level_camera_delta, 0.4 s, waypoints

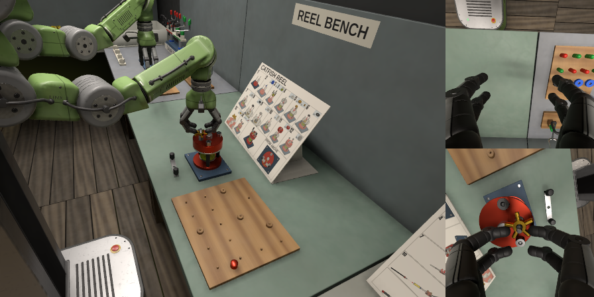R -48 458 748, 0 100 0, -100 0 -10, 25, tips 19 -21 130, 18 20 130, -18 20 131, -18 -20 131. L -299 385 1141, 0 100 0, -43 0 90, 108, tips 18 62 147, 18 -62 146, -18 -62 147, -18 62 147. Base. Camera 588, 3 57 82, 100 -6 0

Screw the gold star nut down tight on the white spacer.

R521500493501607500499t500500500i500500501m500500500r500500500 L500500499501501500500t501500500i500500501m500500500r500501500 B500500500
